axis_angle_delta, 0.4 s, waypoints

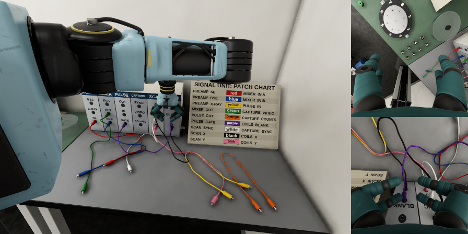R 334 -504 137, 0 -1 -100, 52 85 0, 26, tips 19 -21 109, 19 21 109, -19 21 109, -19 -21 109. L 547 106 361, -1 0 -100, 29 -96 0, 112, tips 19 66 131, 19 -66 131, -19 -66 131, -19 66 131. Base. Camera -256 -199 520, 76 -44 -48, -49 -87 3

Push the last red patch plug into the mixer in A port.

right position: -2.3 9.6 0.3; rotation: 0.01 0.01 1.00 38.2; gripper: 2.6; thumb: 0.0 -0.1 0.1; index: 0.0 0.0 0.0; middle: 0.0 0.1 0.0; ring: 0.0 0.0 0.0
left position: -0.1 0.0 0.0; rotation: -0.33 -0.94 0.05 0.1
base: 0.0 0.0 0.0
